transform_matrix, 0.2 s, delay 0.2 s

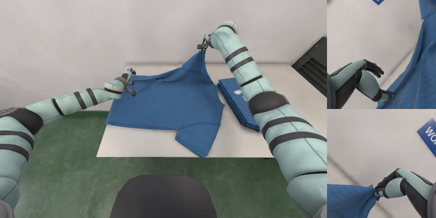R 773 -221 214, 37 -2 -93, 93 -4 38, 0, tips 13 34 106, 18 43 106, 3 40 106. L 691 181 83, 60 -10 -79, -78 13 -61, 49, tips 13 -9 104, 18 -70 105, 4 -70 105. Base. Head 0 45. Camera 163 0 517, 58 0 -82, 0 -100 0
right matrix: 0.042 0.926 0.375 0.773 0.999 -0.038 -0.018 -0.221 -0.003 0.375 -0.927 0.214; gripper: 0.000; thumb: 0.013 0.034 0.106; index: 0.018 0.043 0.106; middle: 0.003 0.040 0.106
left matrix: -0.166 -0.784 0.598 0.691 -0.986 0.130 -0.103 0.181 0.003 -0.607 -0.795 0.083; gripper: 0.049; thumb: 0.013 -0.009 0.104; index: 0.018 -0.070 0.105; middle: 0.004 -0.070 0.105
base: 0.000 0.000 0.000
head: -0.002 0.784

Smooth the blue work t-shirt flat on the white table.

right thumb: 0.020 0.079 0.075; index: 0.014 0.014 0.088; middle: 0.005 0.024 0.096
left matrix: -0.167 -0.760 0.628 0.716 -0.986 0.125 -0.111 0.224 0.006 -0.638 -0.770 0.066; gripper: 0.050; thumb: 0.013 -0.008 0.104; index: 0.018 -0.071 0.105; middle: 0.004 -0.071 0.105
head: -0.002 0.782
